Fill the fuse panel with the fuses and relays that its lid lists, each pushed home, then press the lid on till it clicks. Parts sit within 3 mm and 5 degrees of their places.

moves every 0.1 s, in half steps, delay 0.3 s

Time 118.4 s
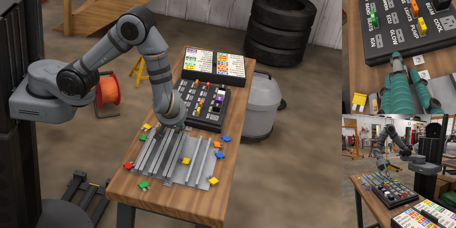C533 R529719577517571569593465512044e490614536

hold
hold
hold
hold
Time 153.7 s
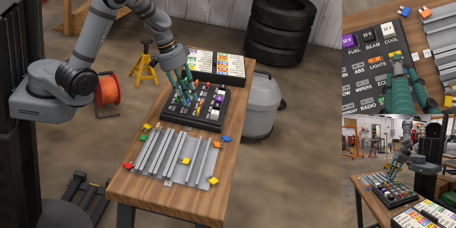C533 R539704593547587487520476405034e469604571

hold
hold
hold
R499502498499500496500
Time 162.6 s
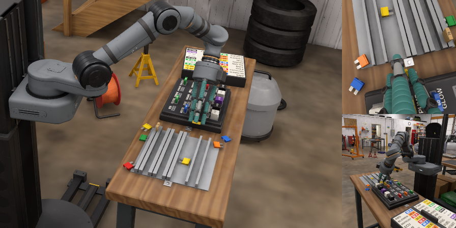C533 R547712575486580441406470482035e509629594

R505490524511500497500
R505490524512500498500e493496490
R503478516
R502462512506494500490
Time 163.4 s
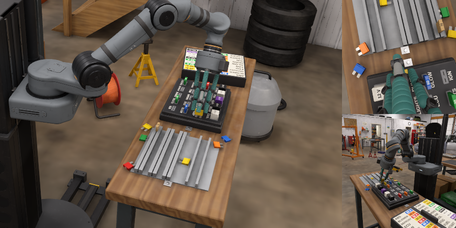C533 R548706582488587452406475477035e506624592

R519504582512418498500
R519508582509418495500
R519512582504418493500
R517516583499418490500
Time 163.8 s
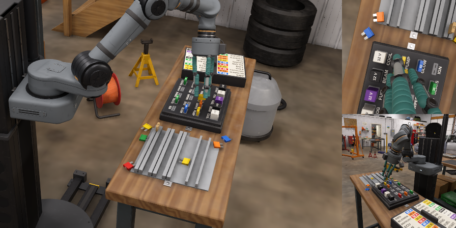C533 R552698597509592462431478431034e497617593

R518518580494422487500
R516520574491428484500
R512522553492448488500
R505520530496470493500
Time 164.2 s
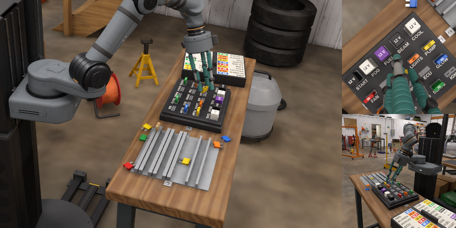C533 R556700615532592477483482403034e490615594

R503512511497486497500
hold
hold
R500502500
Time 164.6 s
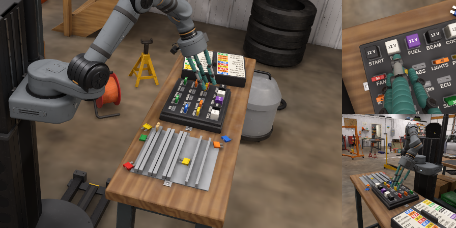C533 R558705627547587488521476405034e487615597

R500502500501500498500
R501504502
R500502500499500496500
R500504500
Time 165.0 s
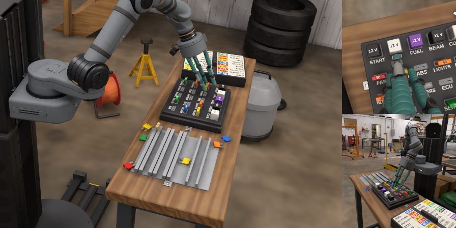C533 R558705627548587488522475406034e486616597

R500508500499500498500
R500510500
R500510500
R500510500
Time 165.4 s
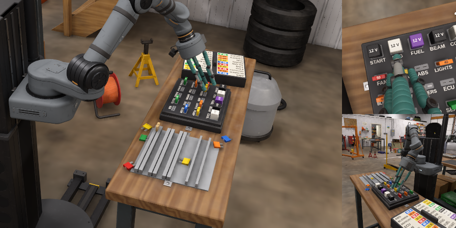C533 R558706627550586488522474406034e486616597

R500510500
R500514500
R500516500
R502518499e501512498
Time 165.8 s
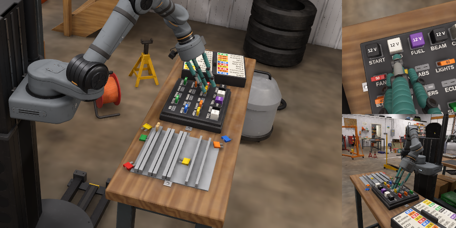C533 R558708627551585488522474406034e486617597

R502518499
R502522499
R502524499
R504526499
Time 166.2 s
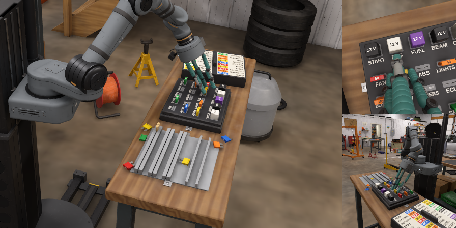C533 R558709627551585488522474406034e486618597

hold
hold
R502510499
R502502499500500500510
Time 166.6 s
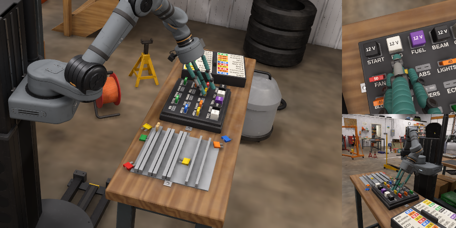C533 R558710627551585488522474406034e487619598

R500502500500500500506
hold
R500498500
R500494500
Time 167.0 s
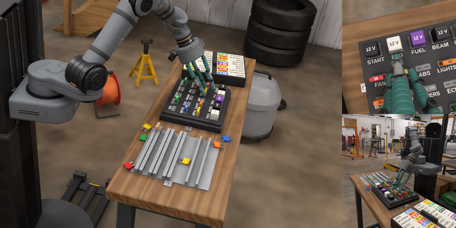C533 R558710627551585488521474406036e486618597

R500480500
R500464494500500500504
R493458462501502504500
R486462425502502506500
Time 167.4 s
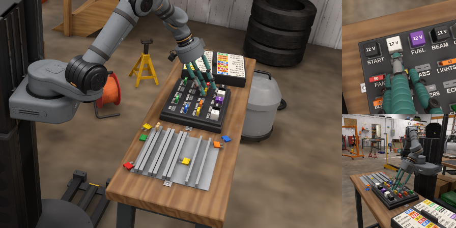C533 R558710627551585488522474406041e486618597

R483478394502502508500
R481496382503502510500
R480508381503502511500
R480512381503502511500
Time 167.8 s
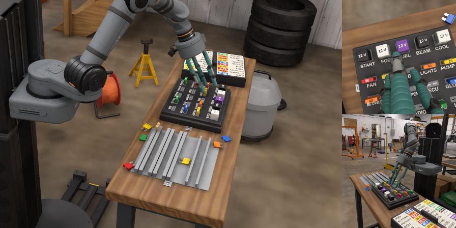C533 R557702619549586488521475406045e483613590

R479512381501502510500
R479512381501502510500
R479512381501504510500
R480512381501504510500
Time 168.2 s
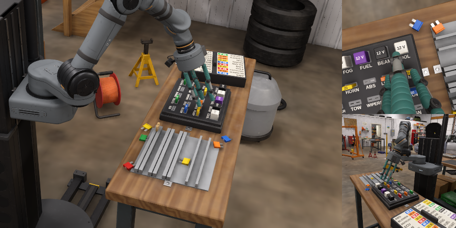C533 R552703590542590491522480405045e478607572

R480514381501502510500
R480514379503502510500
R479516381503502510500
R480520385501502510500
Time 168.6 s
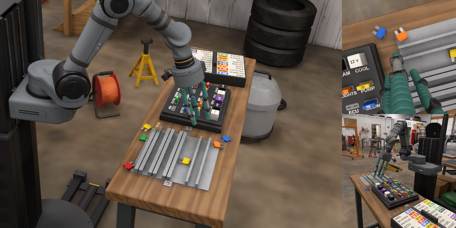C533 R547706565535593491522483404045e474605558

R484528400500502508500
R486534419500502508500
R491530450
R497524476
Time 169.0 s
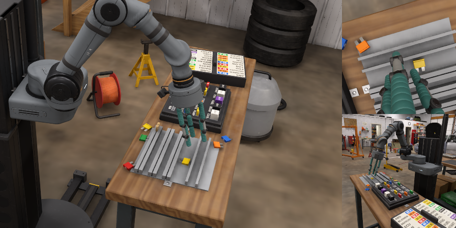C533 R543710539528596493521486403045e472606546

R498514494
hold
hold
R500512500
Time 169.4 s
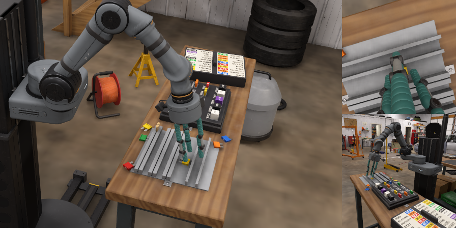C533 R541716530525596493521488403045e475609539

R500526500498498501500
R500528500
R499520502e505512496
R498510501
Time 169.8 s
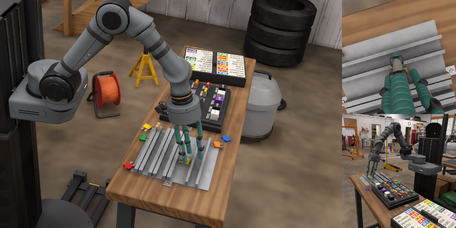C533 R541718530526596493521487403045e475609539

hold
hold
R502500501500500500487
R500500500
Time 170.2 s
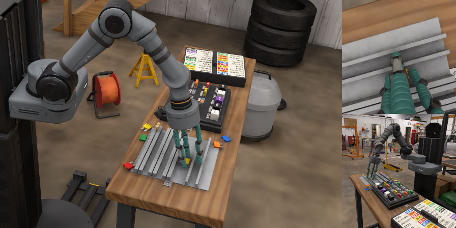C533 R541721530525596492522486403045e477612539

hold
hold
hold
hold
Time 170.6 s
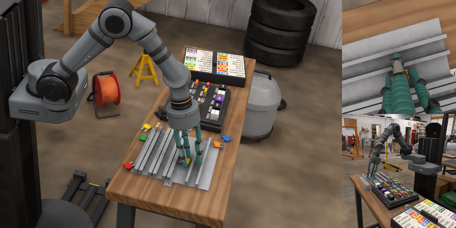C533 R541721530525596492522486403037e477612539

R501480502
R500460506499506502500
R496440528495526506500
R493432552492548507500
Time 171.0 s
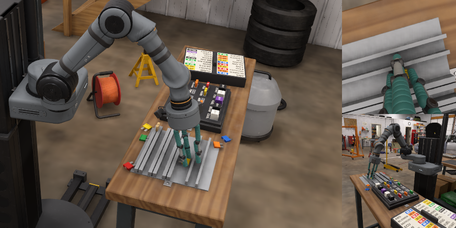C533 R541721530525596492522487403035e477612539

R492446569485564507500
R490470578481574506500
R491486582478578503500
R490496583476576497500
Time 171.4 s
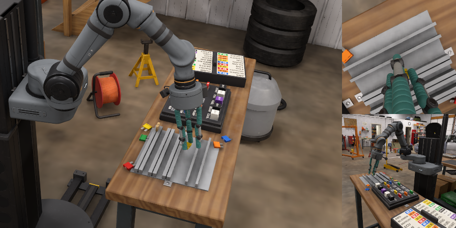C533 R540708537519597483498483401035e474607545

R488500583472574492500
R488502583469572488500
R490506585466570483500
R491512580465566481500
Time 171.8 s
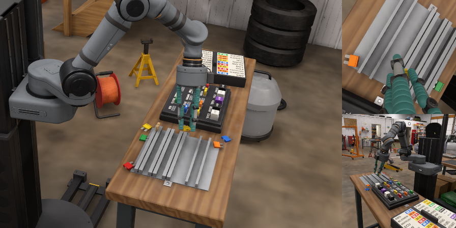C533 R537705555503592461446468422035e484609564

R492518569467556481500
R493526552474540483500
R494528529484522490500
R498524509
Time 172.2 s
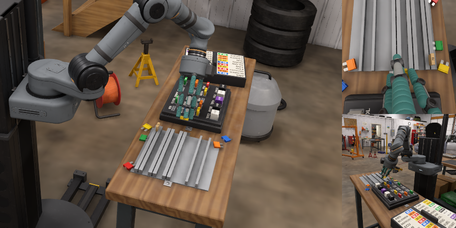C533 R535706572488580441413463468035e498618587

R501514504
R503504510504500499500
R503492516510500497500
R502484514516500497500
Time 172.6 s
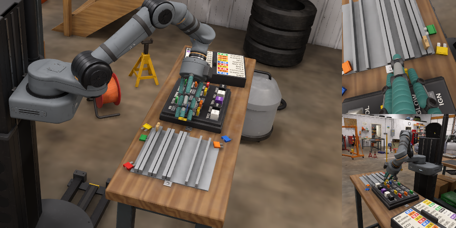C533 R535712578484574435407466485035e504627598

R503482516518498497500e482482474
R506486519518500497500
R504492522520500496500
R506492521518500497500
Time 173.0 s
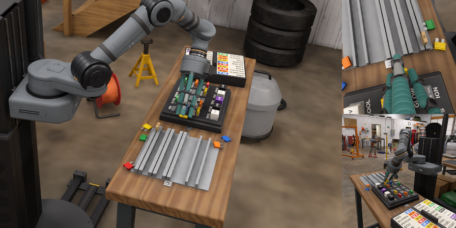C533 R535710581485579441407469482035e503624596

R502478514511498497500
R503462510508490500490
R503458518511464503500
R507462529518438505500
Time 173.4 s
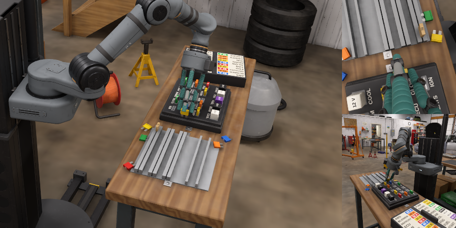C533 R536707585487586451406474478035e500621592

R507474536518424503500
R509486535515420500500
R509496537510418497500
R507500538507418496500
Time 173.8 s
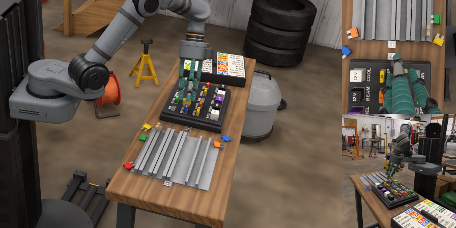C533 R537700589498590457415476452035e492614588

R507502538502420493500
R509506535497420490500
R509516535492424486500
R508524533489430485500
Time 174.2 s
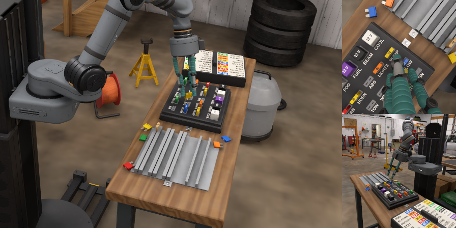C533 R539698598525593473466482408034e481608582

R503526524493452490500
R502526512496476495500
R501516504
R501506502
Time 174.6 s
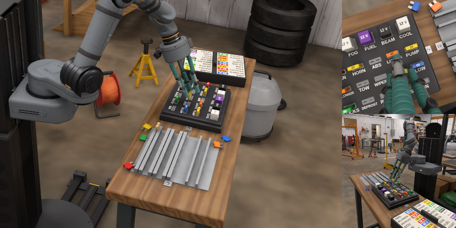C533 R541702605546588486517476404034e473606579

hold
hold
hold
R500502500
R500506500
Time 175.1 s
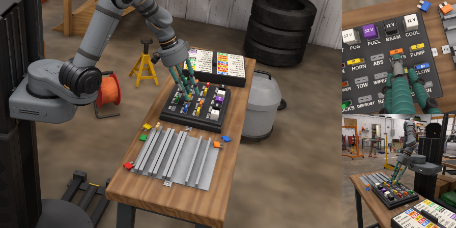C533 R541705606548587488522475406034e473606579

R499508498
R499510498
R500510500
R500512500
R500512500
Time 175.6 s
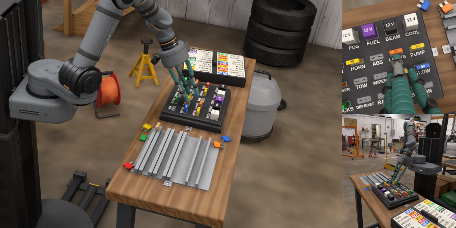C533 R541706606548587488522475406034e473607580

R500512500
R502514499
R502514499
R502516499
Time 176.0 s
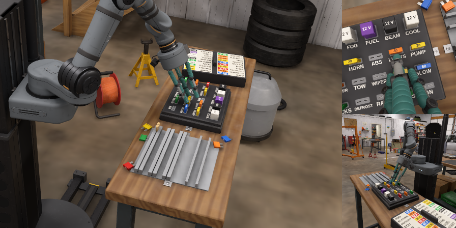C533 R541708606548587488522475406034e474608580

R504520499
R504520499
R503516497
hold
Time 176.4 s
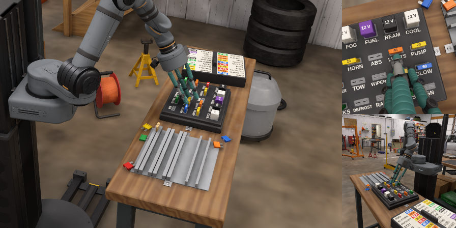C533 R541710606548587488522475406034e474608581

hold
R501508498
R501502498500500500510
R501500498500500500506
hold
